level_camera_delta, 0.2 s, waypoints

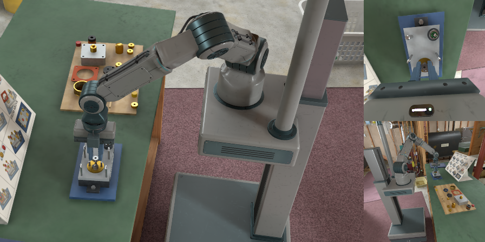R -155 1201 1121, 0 100 0, 100 0 -2, 16. Base. Camera 1286, 5 68 73, 100 -8 0

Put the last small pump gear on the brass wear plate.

R500509500500500500497 B500500500
